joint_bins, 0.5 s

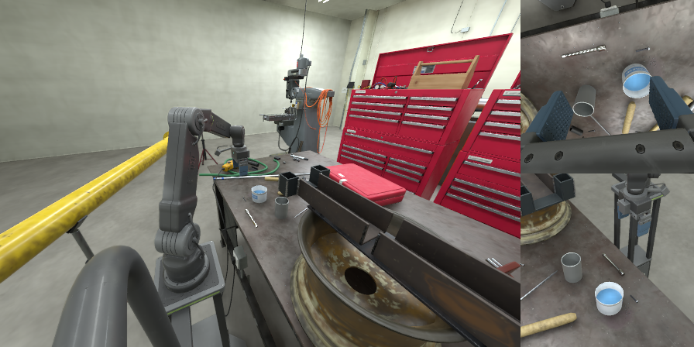R joints -56 21 91 0 68 56, 292 343 264, 0 0 -100, 0 100 0, 94. Camera 58 -416 618, 37 82 -43, 91 -41 0

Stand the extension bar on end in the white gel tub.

132 125 140 128 118 114 152
